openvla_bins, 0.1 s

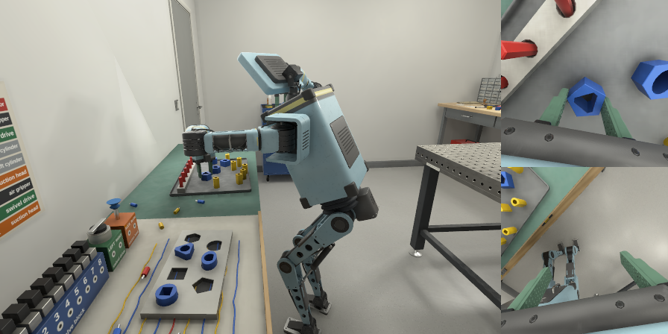R 184 -359 1603, 4 94 33, 49 -30 82, 110. L -235 37 1416, 4 94 33, 78 -23 58, 51. Base. Camera 528, -4 -94 -33

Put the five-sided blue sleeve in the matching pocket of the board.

128 128 128 128 128 128 255 128 125 126 128 128 128 100 128 128 128
